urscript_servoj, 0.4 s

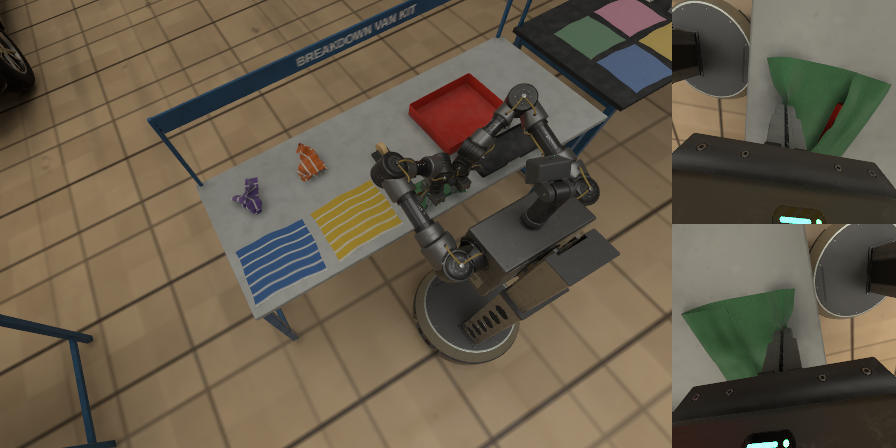R joints 111 7 -112 120 -63 9 115, 404 -61 27, -1 0 -100, -100 6 1, 2. L joints 111 8 -112 121 -64 8 111, 405 67 29, 0 0 -100, 100 -1 0, 2. Torso joints 605. Base. Camera -134 696 1407, 43 -15 -89, -48 -87 -9
servoj([1.9325, 0.1164, -1.9604, 2.1012, -1.0911, 0.1494, 2.0066]) # right
rq_move(251) # right
servoj([1.9292, 0.1329, -1.9488, 2.1143, -1.1086, 0.1414, 1.9378]) # left
rq_move(250) # left
set_torso([0.605])
set_base([0.000, 0.000, 0.0000])

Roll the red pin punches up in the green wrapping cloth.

servoj([1.9703, 0.1303, -1.9395, 2.0713, -1.1058, 0.2117, 1.9726]) # right
rq_move(246) # right
servoj([1.9677, 0.1456, -1.9269, 2.0806, -1.1243, 0.2055, 1.9017]) # left
rq_move(242) # left
set_base([0.000, 0.000, -0.0001])
